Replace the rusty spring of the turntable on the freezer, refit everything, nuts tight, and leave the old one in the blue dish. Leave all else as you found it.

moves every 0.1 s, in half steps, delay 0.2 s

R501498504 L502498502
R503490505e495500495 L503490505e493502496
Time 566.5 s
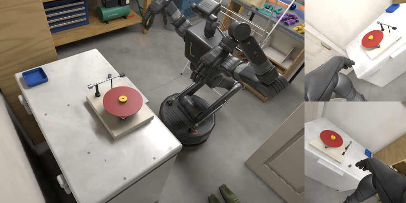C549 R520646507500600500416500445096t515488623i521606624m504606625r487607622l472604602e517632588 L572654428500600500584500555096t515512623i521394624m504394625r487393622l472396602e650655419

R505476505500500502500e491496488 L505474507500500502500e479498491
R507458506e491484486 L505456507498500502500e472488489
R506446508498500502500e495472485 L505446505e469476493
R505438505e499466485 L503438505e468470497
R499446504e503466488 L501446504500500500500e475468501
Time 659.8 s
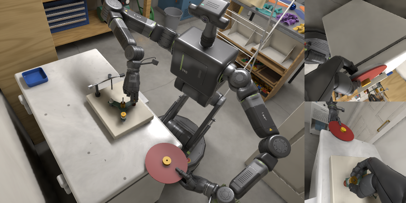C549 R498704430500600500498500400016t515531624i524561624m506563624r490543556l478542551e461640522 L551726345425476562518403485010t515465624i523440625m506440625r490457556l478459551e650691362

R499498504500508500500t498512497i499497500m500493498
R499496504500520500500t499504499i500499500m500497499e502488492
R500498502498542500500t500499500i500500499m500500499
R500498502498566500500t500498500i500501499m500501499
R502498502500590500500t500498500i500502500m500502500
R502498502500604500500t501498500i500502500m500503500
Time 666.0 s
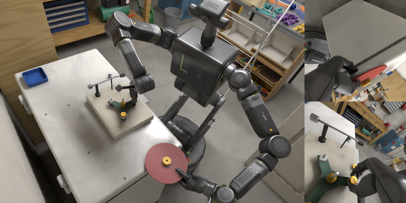C549 R498704429501600500457501590016t516531624i524561626m506563625r490542556l478542551e477627469 L551726345425476562518403485010t515465624i523440625m506440625r490457556l478459551e650690362

R499498504498388502500e496482528
R499498504498388502500
R499498504498388502500
R499500504498388502500
R499500504498388502500
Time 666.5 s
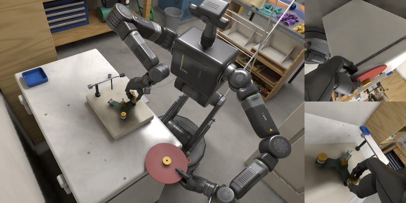C549 R498704429501600500403501524016t516531624i524561626m506563625r490543556l478542551e476624475 L551726345425476562518403485010t515465624i523440625m507440625r490457556l478459551e650690362

R499498504498388502500
R499498504498388500500
R499500504498388500500
R499500504498388500500e471548627
R499498504496398501500
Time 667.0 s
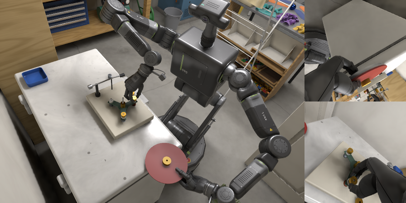C549 R498704429501600501433501425016t516530624i524561625m506563625r490543556l478542551e463632504 L551726345425476562518403485010t515465624i523440625m507440625r490457556l478459551e650691362

R499498504496410501500
R499500504498426500500t498512497 Li494530484m498526484
R500498502498458500500
hold
Li494529484
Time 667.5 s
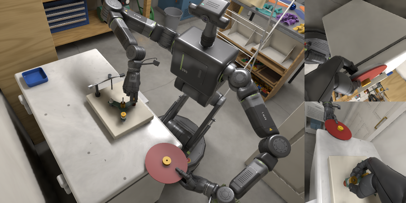C549 R498704429500600501496501400016t516530624i524561626m506563625r490543556l478542551e461640521 L551726346425476562518403485010t515465624i524440625m506440625r490457556l478459551e650690362

hold
hold
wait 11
R499498504498508500500t499507498i499496499m500498499e505490497
R499498504498518500500t500501500i500499500m500499500
R500498502500542500500t500499500i500501500m500501500
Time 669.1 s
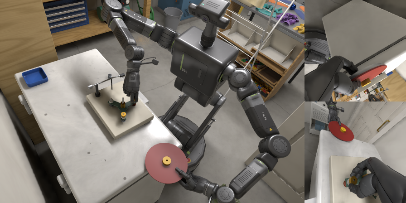C549 R498704429500600500496500400017t516530624i524561626m506563625r490543556l478542551e461640522 L551726345425476562518403485010t515465624i523440625m506440625r490457556l478459551e650690362

R500498502500566500500t500498500i500502500m500501500
R502498502500588500500t500498500i500502500m500502500 Lt507455472
R502498502500602502500t500498500i500502500m500503500
R502498502500610502500t500497500i500503500m500502500 Li494530484
R502498502500612502500i500502500
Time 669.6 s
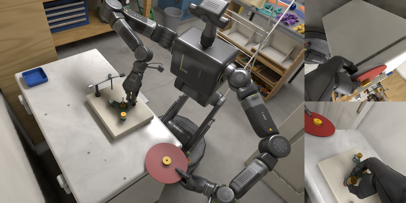C549 R498704429501600500446501416022t515527625i525564626m506565625r490543556l478542551e462635513 L551726345425476562518403485010t515465624i523440625m506440625r490457556l478459551e650691362

R502498502500610500500t500499500i499503500r500498502l500499502e543470383 Li494530484
R501498504500610500500r500499504l500499503
R499498504502612500500t500501500m500501501r500498507l501498506e542484413
R499498504502610500500e545480428
R501498504500610500500m500501500r500500504l500500503e550470444
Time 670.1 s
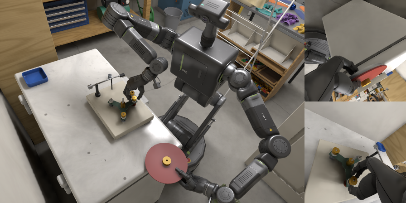C549 R498704429500600499400500509027t515525625i524568626m506567625r490542560l478540554e472626479 L551726345425476562518403485010t515465624i524440625m506440625r490457556l478459551e650691362

R501498504500610500500r500500502l500500502
R500496502500612500500r500500502l500500502e517502469
R499498504500610500500
R499498504500610500500r500500502
R499500504500610498500r500499501
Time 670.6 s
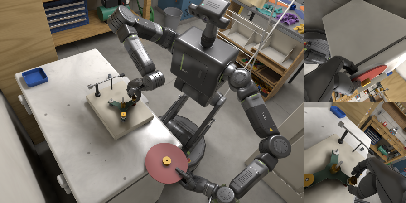C549 R498703429500600500445500583027t515526625i524568626m506568625r490541564l478540559e479624470 L551726345425476562518403485010t515465624i524440625m506440625r490457556l478459551e650690362

R500498502498608500500r500499501
R499498504500608500500
R501498504500610500500
R499498504500610500500
R499498504498610500500
